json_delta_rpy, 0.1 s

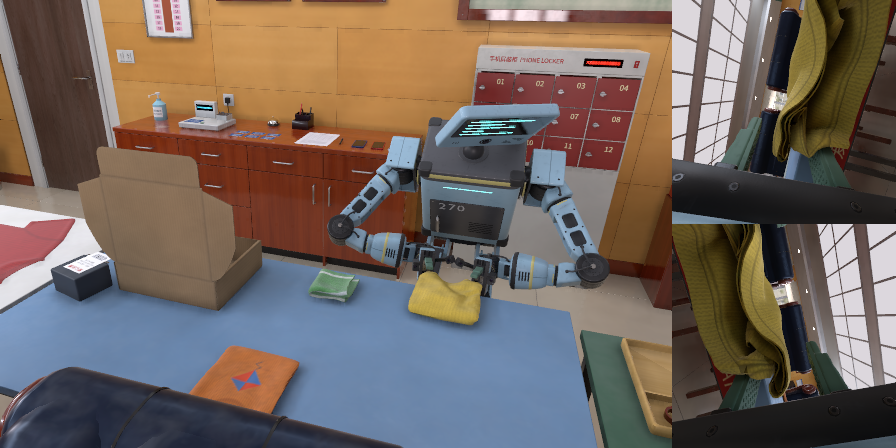R 496 -73 786, 96 20 17, -18 0 98, 50. L 495 63 782, 96 -20 17, 18 0 -98, 50. Base. Camera 1804 52 1536, -87 -28 -41, -32 95 1

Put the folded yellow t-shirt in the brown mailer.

{"right": {"position": {"x": -0.1, "y": 0.0, "z": -0.4}}, "left": {"rotation": {"roll": 0.1, "pitch": 0.2, "yaw": 0.0}}}
